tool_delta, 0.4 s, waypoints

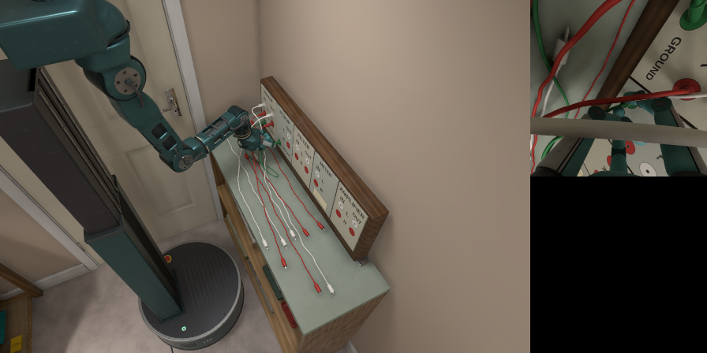R 4 934 944, 69 65 32, 59 -76 27, 25, tips 0 29 106, 14 8 152, -14 8 152. Base. Camera 1864, -2 77 64, 100 2 0

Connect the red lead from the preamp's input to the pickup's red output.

R488504470500496503499t500500500i500500500m500500500
